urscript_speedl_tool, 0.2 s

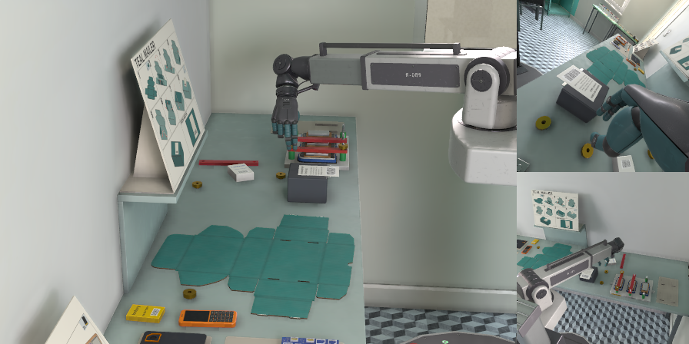R 102 823 2321, 6 100 -1, -11 0 -99, 30, tips 15 25 122, 24 70 123, 7 70 123, -8 31 78, -18 32 70. Base. Camera 941, 0 37 93, 100 0 0

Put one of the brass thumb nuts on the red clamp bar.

speedl(in_tool([0.072, -0.012, -0.006, -0.01, -0.05, 0.17]), a=5)
rq_move(147)
set_thumb([0.002, -0.028, 0.000])
set_index([0.000, 0.034, 0.000])
set_middle([0.000, 0.030, 0.000])
set_ring([0.000, 0.000, 0.000])
set_little([0.000, 0.000, 0.000])
set_base([0.000, 0.000, 0.00])
